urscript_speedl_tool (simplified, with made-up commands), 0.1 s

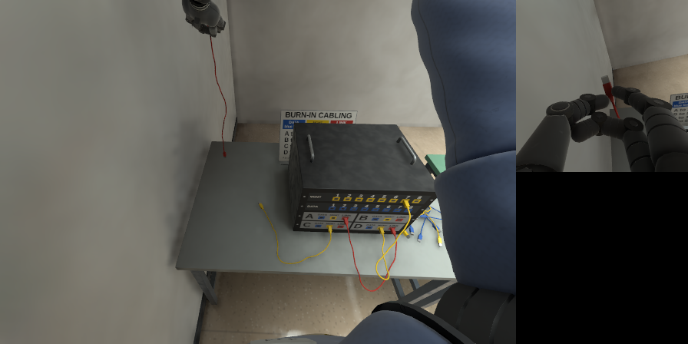R -188 219 910, -15 57 81, 94 33 -7, 0, tips 0 0 169, 15 25 179, -15 -24 120. Base. Head -14 46. Camera 1742, 0 73 69, 100 0 0

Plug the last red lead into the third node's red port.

speedl(in_tool([-0.209, 0.049, 0.096, -0.06, -0.23, -0.06]), a=5)
rq_move(255)
set_thumb([0.000, 0.000, 0.000])
set_index([0.000, 0.000, 0.000])
set_middle([0.000, 0.000, 0.000])
set_base([0.000, 0.000, 0.00])
set_head([0.00, 0.00])
